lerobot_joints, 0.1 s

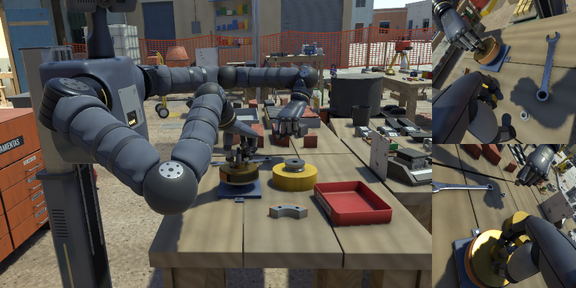R joints 64 31 -65 127 56 -82 36, 417 -2 89, 0 0 -100, 65 76 0, 29, tips 15 23 124, 24 66 126, 6 67 125, -10 40 65, -21 39 59. L joints 87 38 -86 65 123 -96 -97, 555 215 86, 0 0 -100, 58 81 0, 15, tips 17 -26 106, 17 -68 107, 6 -44 74, -10 -41 66, -21 -38 59. Torso joints 643. Base. Camera 509 -911 415, -16 94 -29, 99 15 -5
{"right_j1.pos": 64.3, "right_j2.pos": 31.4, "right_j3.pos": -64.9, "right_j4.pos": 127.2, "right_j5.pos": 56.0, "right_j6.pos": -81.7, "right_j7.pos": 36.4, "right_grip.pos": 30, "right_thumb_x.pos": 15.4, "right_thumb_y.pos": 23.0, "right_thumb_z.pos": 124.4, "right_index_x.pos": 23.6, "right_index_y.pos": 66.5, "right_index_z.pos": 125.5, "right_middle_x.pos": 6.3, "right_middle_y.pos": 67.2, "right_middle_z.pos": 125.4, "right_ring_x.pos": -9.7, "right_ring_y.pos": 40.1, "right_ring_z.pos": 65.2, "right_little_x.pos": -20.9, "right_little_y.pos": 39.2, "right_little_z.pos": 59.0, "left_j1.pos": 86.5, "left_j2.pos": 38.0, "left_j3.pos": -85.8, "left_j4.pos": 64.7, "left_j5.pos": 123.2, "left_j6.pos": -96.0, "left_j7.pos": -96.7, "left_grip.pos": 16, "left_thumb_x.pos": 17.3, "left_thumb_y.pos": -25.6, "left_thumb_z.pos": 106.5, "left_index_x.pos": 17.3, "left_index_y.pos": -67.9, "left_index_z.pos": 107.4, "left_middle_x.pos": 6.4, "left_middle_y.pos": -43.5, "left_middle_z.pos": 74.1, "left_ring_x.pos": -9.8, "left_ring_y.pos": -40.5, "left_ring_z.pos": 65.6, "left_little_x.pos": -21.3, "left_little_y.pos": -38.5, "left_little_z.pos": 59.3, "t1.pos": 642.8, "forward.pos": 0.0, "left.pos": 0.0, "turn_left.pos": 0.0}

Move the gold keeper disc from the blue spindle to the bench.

{"right_j1.pos": 65.0, "right_j2.pos": 31.2, "right_j3.pos": -64.4, "right_j4.pos": 127.3, "right_j5.pos": 56.8, "right_j6.pos": -82.3, "right_j7.pos": 36.6, "right_grip.pos": 14, "right_thumb_x.pos": 16.4, "right_thumb_y.pos": 38.0, "right_thumb_z.pos": 120.4, "right_index_x.pos": 23.0, "right_index_y.pos": 60.3, "right_index_z.pos": 123.8, "right_middle_x.pos": 6.3, "right_middle_y.pos": 61.2, "right_middle_z.pos": 122.5, "right_ring_x.pos": -9.7, "right_ring_y.pos": 40.1, "right_ring_z.pos": 62.2, "right_little_x.pos": -20.9, "right_little_y.pos": 39.2, "right_little_z.pos": 56.0, "left_j1.pos": 86.5, "left_j2.pos": 38.0, "left_j3.pos": -85.8, "left_j4.pos": 64.8, "left_j5.pos": 123.2, "left_j6.pos": -96.0, "left_j7.pos": -96.6, "left_grip.pos": 16, "left_thumb_x.pos": 17.3, "left_thumb_y.pos": -26.2, "left_thumb_z.pos": 107.0, "left_index_x.pos": 17.3, "left_index_y.pos": -67.9, "left_index_z.pos": 107.3, "left_middle_x.pos": 6.4, "left_middle_y.pos": -43.4, "left_middle_z.pos": 74.3, "left_ring_x.pos": -9.9, "left_ring_y.pos": -40.5, "left_ring_z.pos": 65.4, "left_little_x.pos": -20.6, "left_little_y.pos": -38.7, "left_little_z.pos": 58.7, "t1.pos": 642.9, "forward.pos": 0.1, "left.pos": 0.0, "turn_left.pos": 0.0}
